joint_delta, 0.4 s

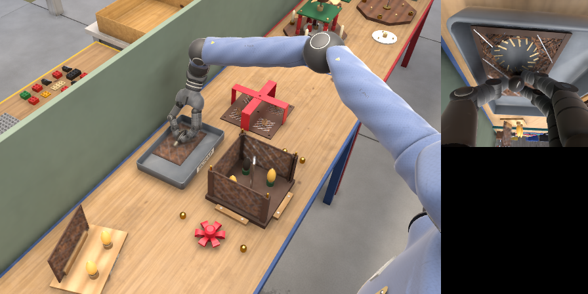R joints 97 32 -124 54 -56 53 -68, 974 -328 38, -9 52 -85, -99 -16 0, 19, tips 0 -21 177, 15 20 178, -15 21 178. Torso joints 635. Base. Camera 172 504 1161, 41 -56 -72, -79 -61 2

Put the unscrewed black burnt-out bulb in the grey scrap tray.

R500500500500500499500499t500500500i500500500m500501500 B500500500
